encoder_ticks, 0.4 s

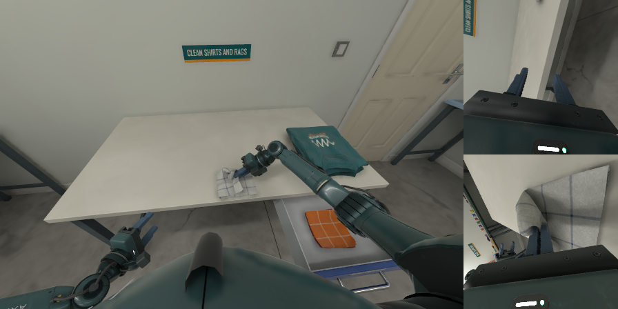R joints 41 24 -43 65 86 -69 12, 543 -87 846, 5 72 -69, 6 -69 -72, 3. L joints 34 70 -100 120 -61 -51 39, 373 238 845, 89 -28 -36, -38 -1 -92, 51. Torso joints 448. Base. Head -7 43. Camera 112 -10 1381, 73 -9 -68, -12 -99 0
2518,2321,1561,2791,3024,1261,2183,3,2431,2845,907,3416,1352,1470,2489,51,448,0,0,2048,1970,2537

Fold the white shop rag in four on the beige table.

2514,2325,1566,2790,3030,1260,2175,0,2431,2844,907,3416,1353,1470,2488,51,448,0,0,2048,1969,2536
